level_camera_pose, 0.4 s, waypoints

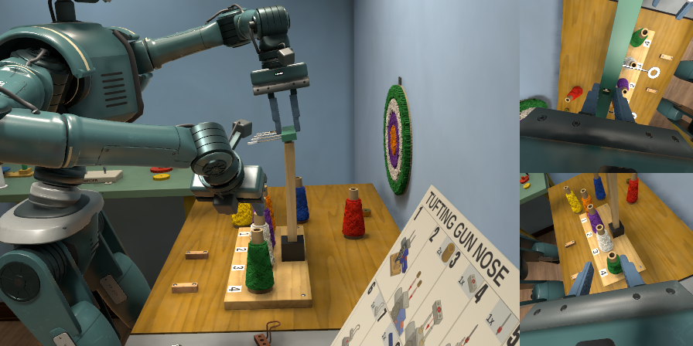R -43 301 905, 18 67 72, 97 0 -24, 48. L 47 196 1088, 12 98 -13, -99 12 3, 25. Base. Camera 494, -1 26 97, 100 5 0
R489575476518567572597500476048 L512549522512598487401512503025 B500500500

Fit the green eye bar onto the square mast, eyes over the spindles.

R489575476517567572597500476048 L511550523517597481402518503000 B501500500
